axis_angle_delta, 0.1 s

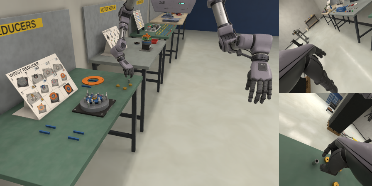R 32 -301 62, 0 0 -100, 26 96 0, 12, tips 14 27 124, 22 65 126, 5 43 74, -11 40 66, -27 38 60. L 593 425 300, 0 0 -100, -100 0 0, 96, tips 15 12 123, 26 -105 124, 5 -106 125, -16 -106 122, -40 -102 103. Base. Camera 1467 150 692, -86 -21 -46, -25 97 3

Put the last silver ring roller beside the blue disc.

right position: -0.6 0.0 -1.2; rotation: 0.26 0.96 -0.03 0.4; gripper: 1.2; thumb: 0.0 0.0 0.0; index: 0.0 0.0 0.0; middle: 0.0 0.0 0.0; ring: 0.0 0.0 0.0; little: 0.0 0.0 0.0
left position: 0.0 0.0 0.0
base: 0.0 0.0 0.0
